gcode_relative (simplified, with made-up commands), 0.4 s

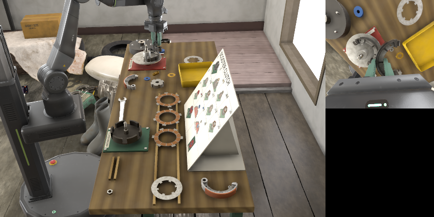R 607 113 146, 0 0 -100, 72 -69 0, 22. Base. Camera 223 -1579 929, 19 80 -57, 97 -26 -4

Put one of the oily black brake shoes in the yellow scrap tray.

G91 G1 X74.2 Y-49.9 Z-18.3 A0.2 B-0.2 C-22.8 S0.0
